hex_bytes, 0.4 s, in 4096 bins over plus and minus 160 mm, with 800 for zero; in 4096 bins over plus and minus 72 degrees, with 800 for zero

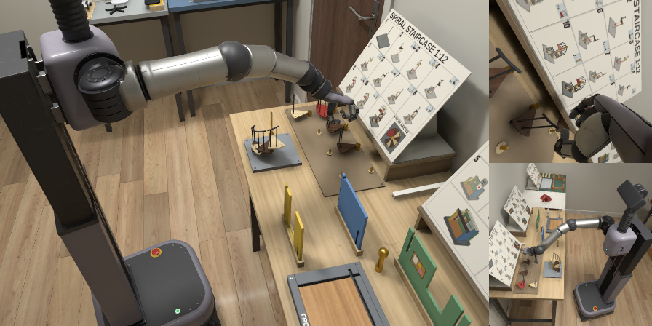R 263 734 974, 17 92 -36, 99 -17 4, 12, tips 14 22 90, 14 57 92, 6 37 62, -8 34 55. Base. Camera 856, -3 67 74, 100 5 0

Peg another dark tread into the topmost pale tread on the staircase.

8307F0892800800800DA3800800800800800800800800800800800800800800800
